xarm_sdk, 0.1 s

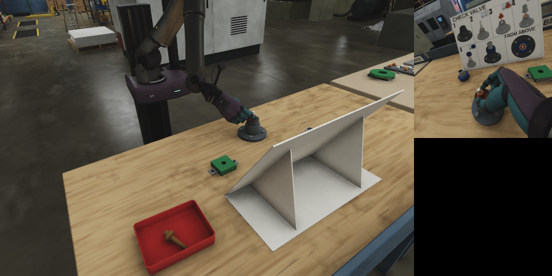R 542 245 943, 11 80 -59, 99 -13 0, 12, tips 15 28 124, 15 65 125, 7 44 63, -10 41 56, -22 41 51. Base. Camera 1182 -214 1374, -76 33 -56, 42 91 -4
arm.set_servo_cartesian([542.1, 245.4, 942.8, 179.7, -53.5, 82.6])
arm.set_gripper_position(105)
arm.move_thumb(15.0, 28.0, 123.8)
arm.move_index(15.5, 65.2, 125.1)
arm.move_middle(6.8, 44.5, 63.3)
arm.move_ring(-10.1, 41.4, 56.3)
arm.move_little(-22.0, 41.3, 51.2)
base.move(0.0, 0.0, 0.0)

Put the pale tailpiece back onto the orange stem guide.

arm.set_servo_cartesian([542.0, 244.7, 943.9, 179.7, -53.5, 82.6])
arm.set_gripper_position(132)
arm.move_thumb(15.0, 25.0, 123.8)
arm.move_index(15.5, 69.2, 125.1)
arm.move_middle(6.8, 43.5, 68.3)
arm.move_ring(-10.2, 40.7, 58.0)
arm.move_little(-21.0, 40.3, 54.2)
base.move(0.1, 0.0, 0.0)
